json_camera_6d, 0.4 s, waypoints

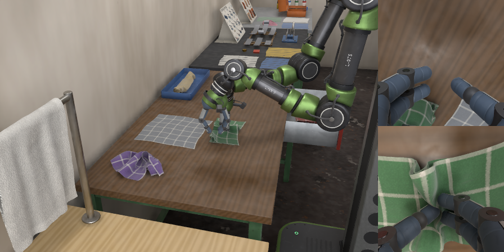R 160 7 1591, 2 90 44, -27 43 -86, 0, tips 0 -10 145, 12 5 146, -12 5 147. L 94 11 1343, 3 89 45, -100 5 -3, 22, tips 0 20 146, 12 -19 147, -12 -19 147. Base. Camera 1585, -3 -89 -45
{"right": {"position": [0.160, 0.007, 1.591], "rotation": [0.963, 0.096, -0.250, -0.267, 0.429, -0.863], "gripper": 0.000, "thumb": [0.000, -0.010, 0.145], "index": [0.012, 0.005, 0.146], "middle": [-0.012, 0.005, 0.147]}, "left": {"position": [0.094, 0.011, 1.343], "rotation": [0.050, 0.448, -0.893, -0.998, 0.050, -0.031], "gripper": 0.022, "thumb": [0.000, 0.020, 0.146], "index": [0.012, -0.019, 0.147], "middle": [-0.012, -0.019, 0.147]}, "base": [0.000, 0.000, 0.000]}

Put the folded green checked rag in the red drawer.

{"right": {"position": [0.177, -0.106, 1.568], "rotation": [0.996, -0.049, 0.070, 0.084, 0.406, -0.910], "gripper": 0.000, "thumb": [0.000, -0.001, 0.141], "index": [0.012, -0.002, 0.143], "middle": [-0.012, -0.003, 0.143]}, "left": {"position": [0.094, 0.011, 1.343], "rotation": [0.050, 0.447, -0.893, -0.998, 0.049, -0.032], "gripper": 0.022, "thumb": [0.000, 0.020, 0.146], "index": [0.012, -0.019, 0.147], "middle": [-0.012, -0.019, 0.147]}, "base": [0.000, 0.000, 0.000]}
